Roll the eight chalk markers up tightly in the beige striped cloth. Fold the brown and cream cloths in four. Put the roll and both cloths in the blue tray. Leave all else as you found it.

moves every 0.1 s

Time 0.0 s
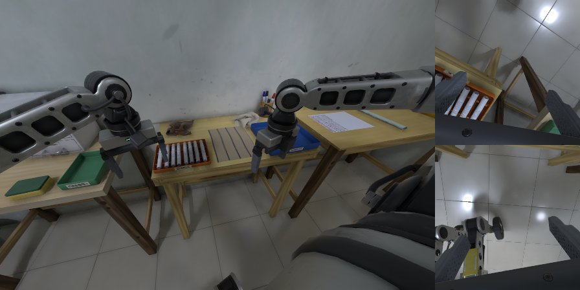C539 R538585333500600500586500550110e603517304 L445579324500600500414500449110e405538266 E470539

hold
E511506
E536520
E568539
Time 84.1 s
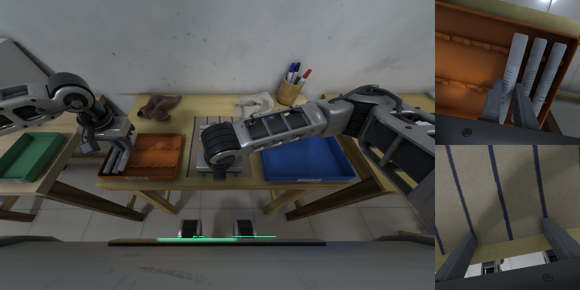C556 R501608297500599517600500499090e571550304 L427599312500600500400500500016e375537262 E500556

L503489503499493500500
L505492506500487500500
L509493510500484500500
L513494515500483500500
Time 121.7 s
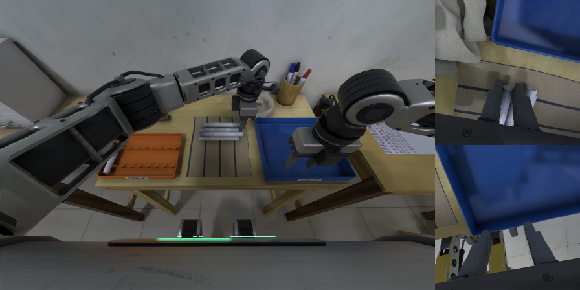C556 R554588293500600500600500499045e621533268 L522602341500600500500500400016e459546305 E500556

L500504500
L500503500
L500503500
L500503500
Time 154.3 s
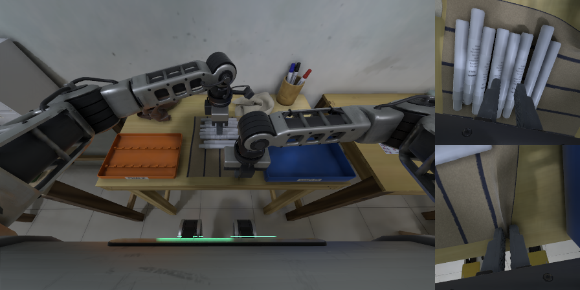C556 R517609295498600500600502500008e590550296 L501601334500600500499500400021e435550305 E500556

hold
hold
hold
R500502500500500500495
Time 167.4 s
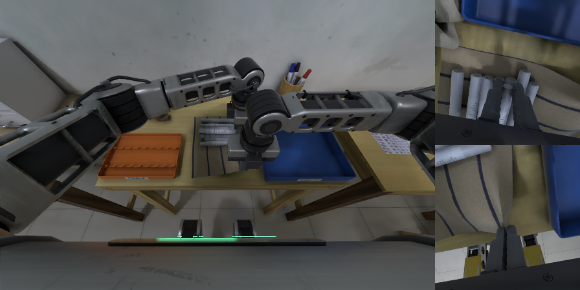C556 R519598296498600500600502500002e592545297 L518603334500600500498500400016e451549306 E500556

hold
hold
hold
hold
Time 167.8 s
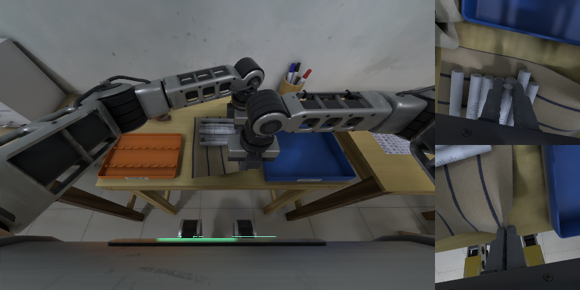C556 R519598296498600500600502500002e592545297 L518603334500600500498500400016e451549306 E500556

hold
hold
hold
hold
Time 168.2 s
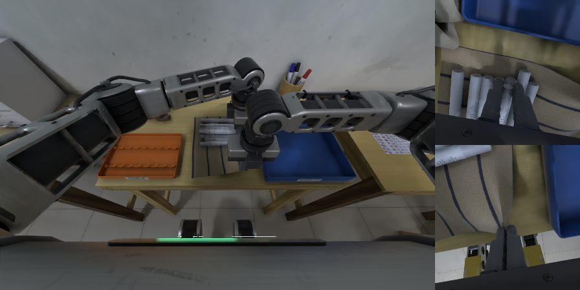C556 R519598296498600500600502500002e592545297 L518603334500600500498500400016e451549306 E500556

hold
hold
hold
hold
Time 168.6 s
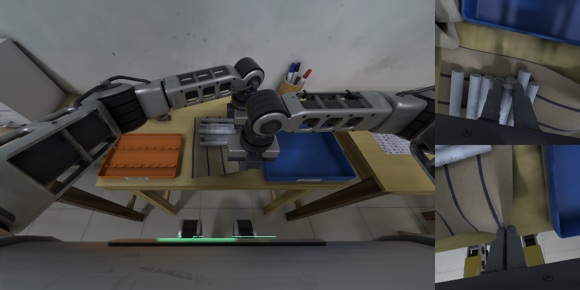C556 R519598296498600500600502500002e592545297 L518603334500600500498500400016e451549306 E500556

hold
hold
hold
hold
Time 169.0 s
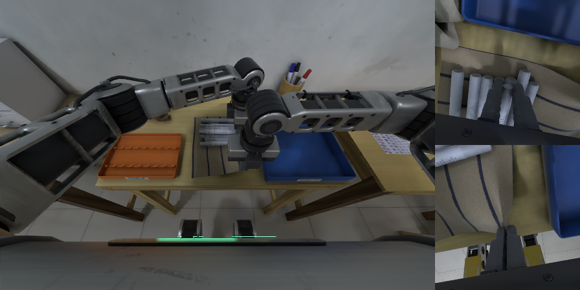C556 R519598296498600500600502500002e592545297 L518603334500600500498500400016e451549306 E500556

hold
hold
hold
hold
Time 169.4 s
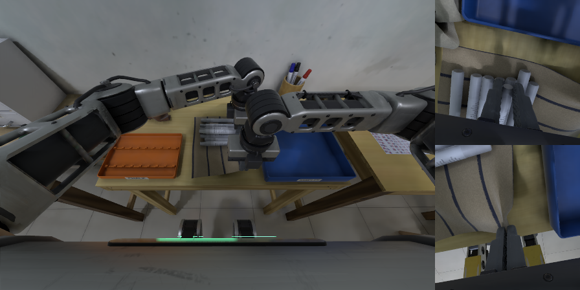C556 R519598296498600500600502500002e592545297 L518603334500600500498500400016e451549306 E500556

hold
hold
hold
hold
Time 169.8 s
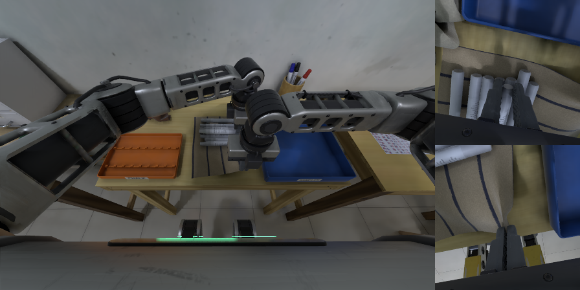C556 R519598296498600500600502500002e592545297 L518603334500600500498500400016e451549306 E500556

hold
hold
hold
hold
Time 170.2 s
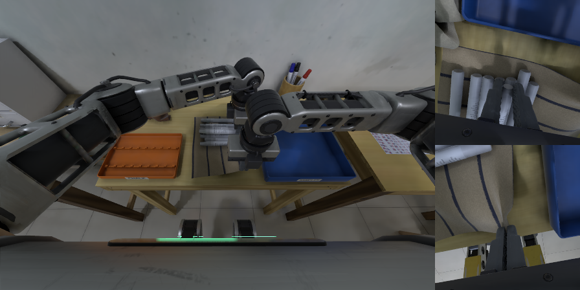C556 R519598296498600500600502500002e592545297 L518603334500600500498500400016e451549306 E500556

hold
L501501502
L501502504
L501502503
L500502501
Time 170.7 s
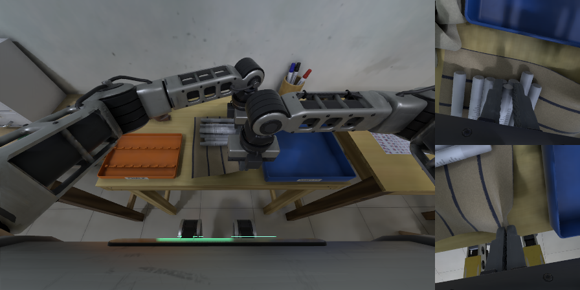C556 R519598296498600500600502500002e592545297 L518604335500600500498500400016e452549305 E500556

L500502500
hold
hold
hold
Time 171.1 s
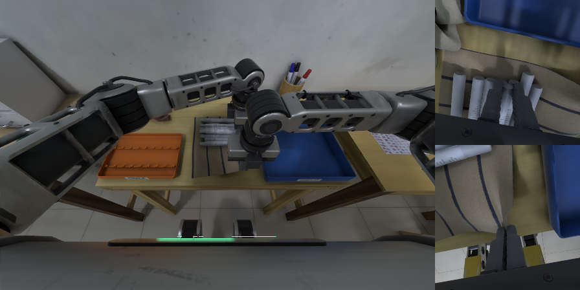C556 R519598296498600500600502500002e592545297 L518604335500600500498500400016e452549305 E500556

hold
hold
hold
hold
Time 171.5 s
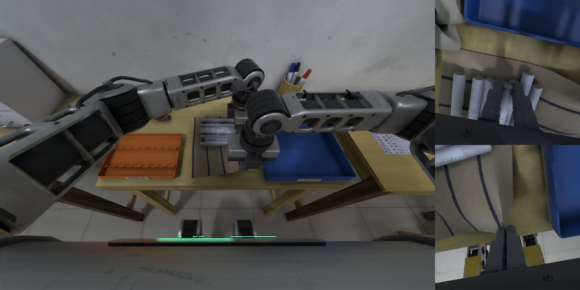C556 R519598296498600500600502500002e592545297 L518604335500600500498500400016e452549305 E500556

L500501500500500500514
L500501500500500500506
hold
hold
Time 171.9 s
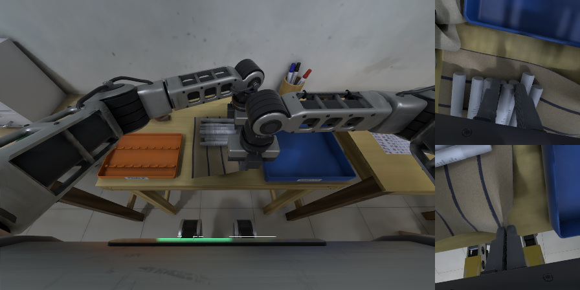C556 R519598296498600500600502500002e592545297 L518604335500600500498500400022e452549305 E500556

hold
hold
hold
hold
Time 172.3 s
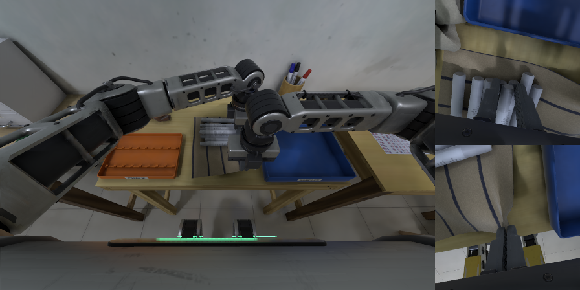C556 R519598296498600500600502500002e592545297 L518604335500600500498500400022e452549305 E500556

hold
hold
hold
L500494500
L500490500
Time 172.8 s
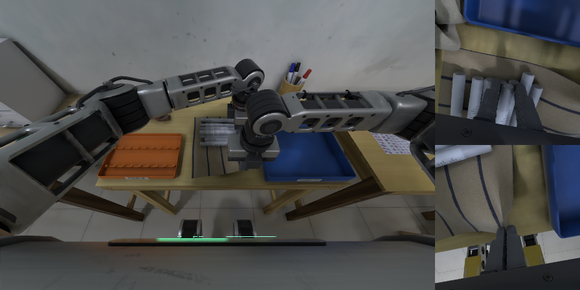C556 R519598296498600500600502500002e592545297 L518604335500600500498500400022e452549305 E500556

L500489500
L499492501
L494494507
L488495514
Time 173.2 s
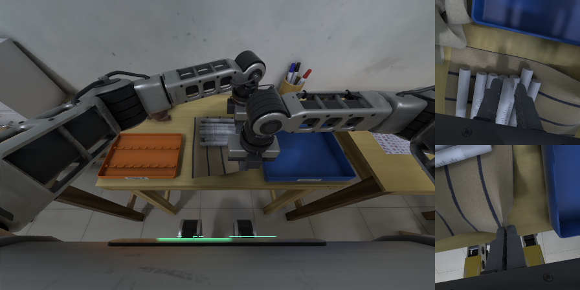C556 R519598296498600500600502500002e592545297 L517600336500600501498501400022e451547306 E500556

L482496520
L480497523
L480500522
L481502518
